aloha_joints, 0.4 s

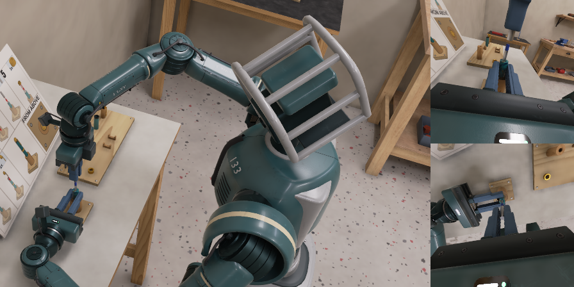R joints 105 3 -104 71 -72 83 -115, 490 38 1027, -1 -1 -100, 1 -100 1, 9. L joints 34 31 -42 78 134 -63 88, 489 45 950, 1 -100 0, -100 -1 0, 14. Torso joints 418. Base. Camera 112 881 2048, 6 -73 -68, -95 -24 18
[0.587, 0.536, -0.732, 1.354, 2.344, -1.095, 1.537, 0.13, 1.826, 0.049, -1.808, 1.248, -1.254, 1.454, -2.002, 0.08, 0.418, 0.000, 0.000, 0.000]

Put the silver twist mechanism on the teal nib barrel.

[0.587, 0.536, -0.732, 1.354, 2.344, -1.095, 1.537, 0.00, 1.821, 0.050, -1.810, 1.249, -1.257, 1.448, -2.002, 0.00, 0.418, 0.000, 0.000, 0.000]
